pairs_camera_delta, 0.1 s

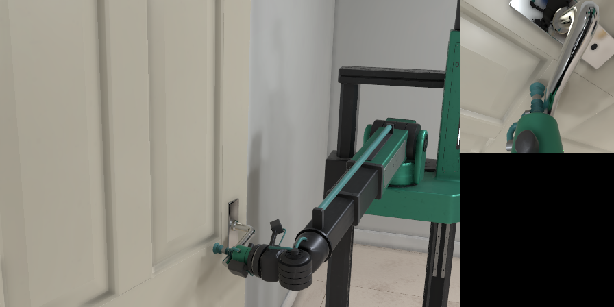R -30 205 1305, -83 -14 54, 39 55 74, 40. Camera 1521, 1 -97 -25

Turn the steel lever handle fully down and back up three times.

position x=+0 y=-23 z=-7 rotation rx=+0.3 ry=-0.3 rz=+0.4
